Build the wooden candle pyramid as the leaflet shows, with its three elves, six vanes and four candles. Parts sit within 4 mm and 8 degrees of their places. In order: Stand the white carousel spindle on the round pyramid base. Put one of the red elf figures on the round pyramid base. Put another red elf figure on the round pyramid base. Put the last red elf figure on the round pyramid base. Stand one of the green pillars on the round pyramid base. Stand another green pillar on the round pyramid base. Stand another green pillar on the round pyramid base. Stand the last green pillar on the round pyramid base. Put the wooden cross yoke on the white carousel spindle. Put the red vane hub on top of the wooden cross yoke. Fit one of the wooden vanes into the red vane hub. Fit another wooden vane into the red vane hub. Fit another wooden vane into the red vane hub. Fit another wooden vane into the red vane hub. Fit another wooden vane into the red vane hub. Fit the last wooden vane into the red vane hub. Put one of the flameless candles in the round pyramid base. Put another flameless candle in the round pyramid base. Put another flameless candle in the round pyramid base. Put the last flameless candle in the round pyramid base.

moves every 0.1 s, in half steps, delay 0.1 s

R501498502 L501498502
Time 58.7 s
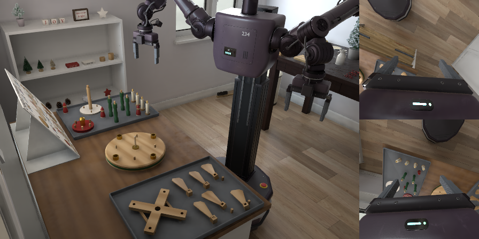C530 R461622592500600500582500443110e480541665 L608630483500600500582500443110e658543537

R501496502 L501496502
R501488502e499488496 L501488502e497488497
R501476502e499476496 L501476502e497476497
R501466504e499464496 L501464504e497466497
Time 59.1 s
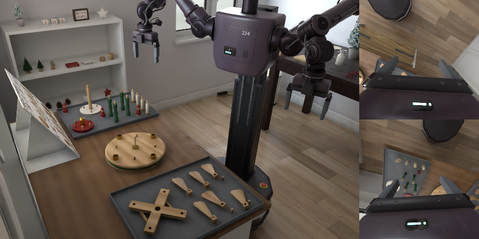C530 R461620592500600500582500443110e480540665 L608628482500600500582500443110e658542537

R501456504e500458496 L503456503e497460499
R501448502e502454495 L503448501e496456500
R501450502e502456495 L501450502e494456500
R503460501e499460496 L501460502e495460498
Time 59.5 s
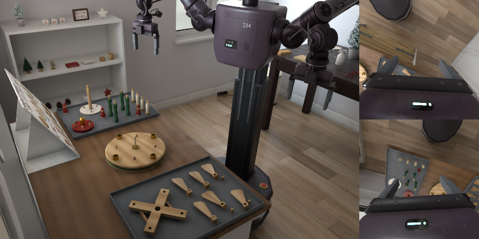C530 R461609592500600500582500443110e481529665 L608617483500600500582500443110e658531538

R501462502e499460496 L501462502e497460497
R501460502e499460496 L501460504e497460497
R501458504e499458496 L501458504e497460497
R501458504e499458496 L501458504e497458497
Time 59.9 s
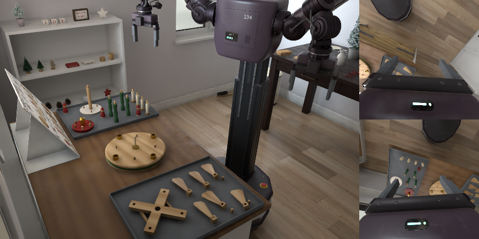C530 R461601592500600500582500443110e480522665 L608609483500600500582500443110e658524538

R501458502e499458496 L501456502e495458498
R501462502e498460494 L501460502e495460498
R501462502e499460496 L501462502e497462497
R501460502e499460496 L503462501e497460497
